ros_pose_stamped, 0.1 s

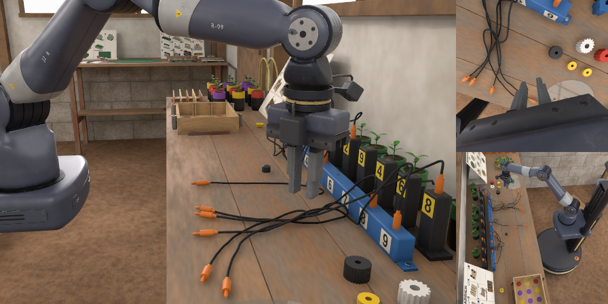R 578 -343 132, 1 2 -100, 64 -77 0, 21. Base. Camera 391 -924 373, 12 95 -30, 99 -12 0
pose: {position: {x: 0.5779, y: -0.3430, z: 0.1319}, orientation: {x: -0.940, y: -0.342, z: -0.008, w: 0.005}}
gripper: {position: 0.0207}
base: {forward: 0.0000, left: 0.0000, turn_left: 0.000}

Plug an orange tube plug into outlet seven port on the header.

pose: {position: {x: 0.5597, y: -0.3439, z: 0.1279}, orientation: {x: -0.919, y: -0.390, z: 0.049, w: -0.019}}
base: {forward: 0.0000, left: -0.0001, turn_left: 0.000}
